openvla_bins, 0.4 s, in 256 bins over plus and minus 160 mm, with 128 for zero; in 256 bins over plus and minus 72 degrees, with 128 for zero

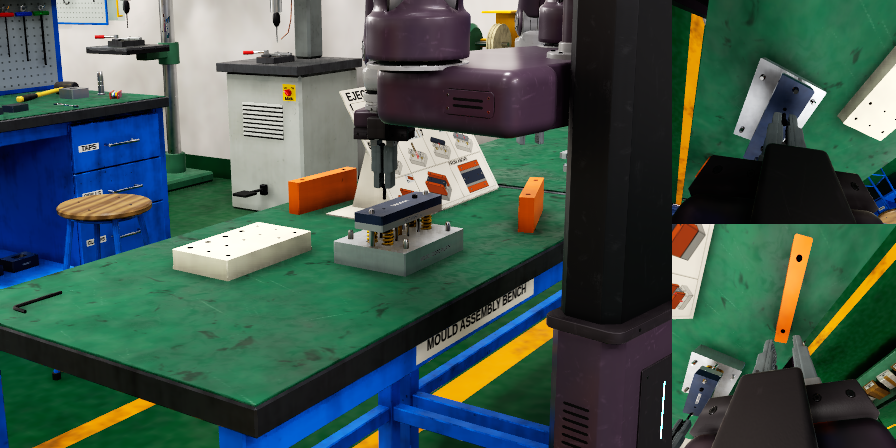R 380 -170 1893, 1 97 25, 100 -3 8, 26. L 84 -76 1668, 2 97 24, -94 -7 34, 9. Base. Camera 487, -2 -97 -25

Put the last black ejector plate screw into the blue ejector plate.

128 128 128 128 128 128 70 128 138 131 128 128 128 0 128 128 128
